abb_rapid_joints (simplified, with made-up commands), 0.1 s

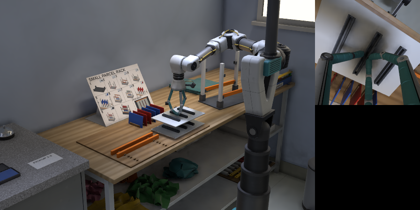R joints 96 28 -105 116 87 -77 0, 496 -14 99, 0 0 -100, 4 100 0, 7, tips 0 -15 198, 4 6 196, -4 6 196. Torso joints 370. Base. Camera -752 1661 945, 60 -72 -36, -77 -64 0
MoveAbsJ [95.7,27.8,-105.2,116.3,87.1,-76.7,0.5], v10, fine, tool0;
g_MoveTo 7.0;
Set_thumb [0.0,-14.8,198.3];
Set_index [4.1,6.3,196.3];
Set_middle [-3.9,6.3,196.4];
Set_torso [370.2];
Set_base [0.0,0.0,0.0];

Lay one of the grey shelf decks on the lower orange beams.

MoveAbsJ [101.6,31.0,-101.4,118.4,94.5,-80.7,-1.8], v300, fine, tool0;
g_MoveTo 20.4;
Set_thumb [0.0,10.7,188.5];
Set_index [-16.8,-10.8,183.3];
Set_middle [17.1,-10.8,183.4];
Set_base [0.0,-0.1,0.0];
